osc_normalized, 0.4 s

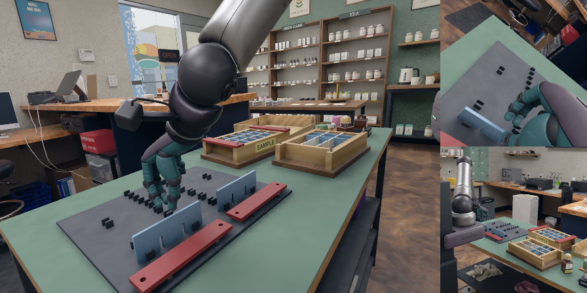R 510 386 94, 0 0 -100, 100 -6 0, 14, tips 15 33 124, 24 61 125, 6 61 125, -9 40 66, -21 39 60. Base. Camera 178 621 291, 62 -74 -26, -78 -63 -8

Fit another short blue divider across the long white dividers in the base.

[0.003, -0.006, -0.108, 0.000, 0.000, 0.000, 0.71, 0.000, 0.000, 0.000, 0.000, 0.000, 0.000, 0.000, 0.000, 0.000, 0.000, 0.000, 0.000, 0.000, 0.000, 0.000, 0.000, 0.000, 0.000]
